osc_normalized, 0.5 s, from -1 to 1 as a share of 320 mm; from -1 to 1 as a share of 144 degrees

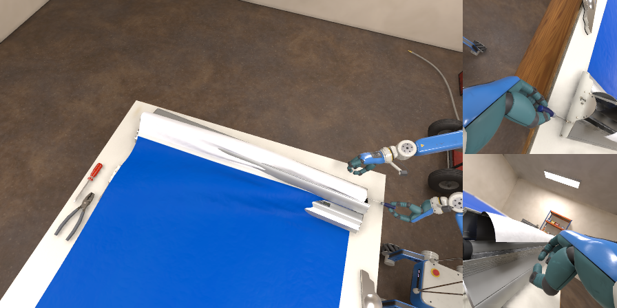R 826 -47 67, 39 44 -81, 80 28 54, 2, tips 18 34 106, 18 60 108, 7 43 74. L 624 3 23, 98 -6 -18, 13 -47 87, 8, tips 15 -35 125, 24 -59 125, 7 -57 125. Base. Camera 1073 708 1161, 19 -49 -85, -91 -41 4

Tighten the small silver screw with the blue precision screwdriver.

[0.000, 0.000, 0.000, 0.000, 0.000, 0.000, 0.95, 0.000, 0.000, 0.000, 0.000, 0.000, 0.000, 0.000, 0.000, 0.000, 0.004, -0.002, 0.003, 0.000, 0.000, 0.000, 1.00, 0.000, 0.000, 0.000, 0.000, 0.000, 0.000, 0.000, 0.000, 0.000, 0.000, 0.000, 0.000]
